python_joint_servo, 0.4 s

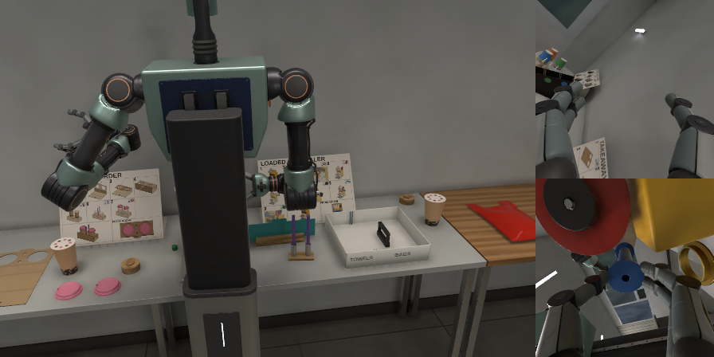R joints -12 2 90 90 -96 92, 308 -16 1061, -11 99 0, -26 -3 -97, 42, tips 0 -29 145, 12 28 146, -12 31 146. L joints -24 36 135 -65 -101 -148, 333 535 1302, 22 97 10, 66 -22 72, 115, tips 0 67 145, 12 -65 147, -12 -65 147. Torso joints 931. Base. Camera -1150 -119 1760, 91 -2 -42, -4 -100 -3
right.servo_j([-0.215, 0.034, 1.562, 1.579, -1.676, 1.608])
right.gripper.move(0.042)
right.move_thumb(0.000, -0.029, 0.145)
right.move_index(0.012, 0.028, 0.146)
right.move_middle(-0.012, 0.031, 0.146)
left.servo_j([-0.422, 0.622, 2.359, -1.140, -1.759, -2.591])
left.gripper.move(0.115)
left.move_thumb(0.000, 0.067, 0.145)
left.move_index(0.012, -0.065, 0.147)
left.move_middle(-0.012, -0.065, 0.147)
torso.move(0.931)
base.move(0.000, 0.000, 0.000)

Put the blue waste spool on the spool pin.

right.servo_j([-0.228, -0.083, 1.567, 1.464, -1.672, 1.603])
right.gripper.move(0.027)
right.move_thumb(0.000, 0.001, 0.134)
right.move_index(0.012, 0.003, 0.138)
right.move_middle(-0.012, 0.005, 0.138)
left.servo_j([-0.422, 0.620, 2.359, -1.142, -1.757, -2.593])
left.move_thumb(0.000, 0.066, 0.145)
